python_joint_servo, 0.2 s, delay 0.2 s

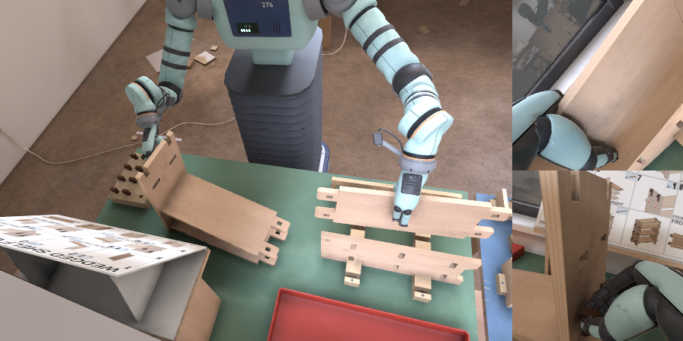R joints 32 20 -3 114 58 -99 78, 549 -159 1001, 20 53 -82, 97 -21 10, 4, tips 12 30 104, 17 46 105, 3 48 105. L joints 48 48 -2 77 76 -99 34, 615 410 1015, 0 0 -100, -100 3 0, 6, tips 13 -28 105, 15 -47 105, 4 -46 105. Torso joints 266. Base. Camera 991 298 1692, -53 -26 -81, -23 96 -15
right.servo_j([0.563, 0.356, -0.045, 1.997, 1.008, -1.727, 1.358])
right.gripper.move(0.004)
right.move_thumb(0.012, 0.030, 0.104)
right.move_index(0.017, 0.046, 0.105)
right.move_middle(0.003, 0.048, 0.105)
left.servo_j([0.839, 0.846, -0.041, 1.345, 1.325, -1.736, 0.598])
left.gripper.move(0.006)
left.move_thumb(0.013, -0.028, 0.105)
left.move_index(0.015, -0.047, 0.105)
left.move_middle(0.004, -0.046, 0.105)
torso.move(0.266)
base.move(0.000, 0.000, 0.000)

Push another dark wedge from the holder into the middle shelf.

right.servo_j([0.593, 0.359, -0.038, 1.943, 1.047, -1.760, 1.380])
right.gripper.move(0.000)
right.move_thumb(0.015, 0.049, 0.096)
right.move_index(0.017, 0.035, 0.100)
right.move_middle(0.004, 0.040, 0.102)
left.servo_j([0.840, 0.848, -0.040, 1.348, 1.327, -1.739, 0.600])
left.gripper.move(0.000)
left.move_thumb(0.012, -0.053, 0.094)
left.move_index(0.016, -0.032, 0.098)
left.move_middle(0.004, -0.040, 0.102)
